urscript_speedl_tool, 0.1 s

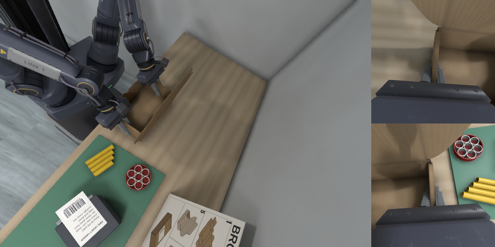R -59 638 250, 48 82 -29, -51 -1 -86, 9. L 43 645 445, 46 84 -28, -51 -1 -86, 10. Base. Camera 1461, 22 88 42, 97 -24 0

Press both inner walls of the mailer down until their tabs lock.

speedl(in_tool([0.000, 0.000, 0.000, 0.00, 0.00, 0.00]), a=5) # right
rq_move(235) # right
speedl(in_tool([0.000, 0.000, 0.000, 0.00, 0.00, 0.00]), a=5) # left
rq_move(235) # left
set_base([0.000, 0.000, 0.00])
